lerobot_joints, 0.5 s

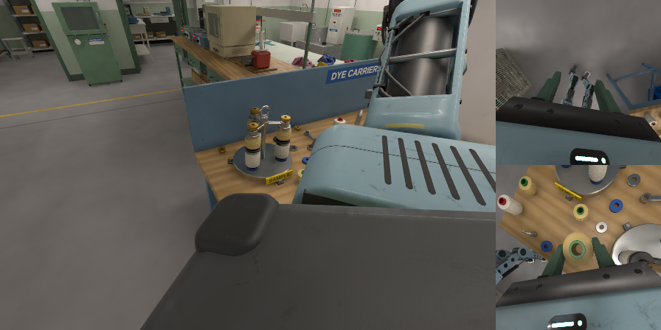R joints 19 128 -107 85 -131 -67 44, 54 -745 205, 50 5 -86, 8 -100 -1, 50. L joints 125 56 -81 120 -73 104 -96, 398 253 317, 0 1 -100, 31 -95 -1, 64. Torso joints 451. Base. Head -66 38. Camera 123 -79 578, 32 -72 -61, -91 -41 0
{"right_j1.pos": 19.1, "right_j2.pos": 128.4, "right_j3.pos": -107.4, "right_j4.pos": 84.7, "right_j5.pos": -130.9, "right_j6.pos": -67.2, "right_j7.pos": 44.0, "right_grip.pos": 46, "left_j1.pos": 125.4, "left_j2.pos": 56.0, "left_j3.pos": -81.1, "left_j4.pos": 119.6, "left_j5.pos": -72.8, "left_j6.pos": 104.0, "left_j7.pos": -95.8, "left_grip.pos": 58, "t1.pos": 450.7, "forward.pos": 0.0, "left.pos": 0.0, "turn_left.pos": 0.0, "pan.pos": -65.9, "tilt.pos": 37.8}

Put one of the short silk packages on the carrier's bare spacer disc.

{"right_j1.pos": 20.6, "right_j2.pos": 124.7, "right_j3.pos": -116.3, "right_j4.pos": 65.2, "right_j5.pos": -124.7, "right_j6.pos": -74.0, "right_j7.pos": 68.9, "right_grip.pos": 44, "left_j1.pos": 125.3, "left_j2.pos": 56.0, "left_j3.pos": -81.2, "left_j4.pos": 119.6, "left_j5.pos": -72.9, "left_j6.pos": 103.9, "left_j7.pos": -95.9, "left_grip.pos": 58, "t1.pos": 451.2, "forward.pos": 0.0, "left.pos": -0.1, "turn_left.pos": 0.0, "pan.pos": -65.8, "tilt.pos": 37.8}
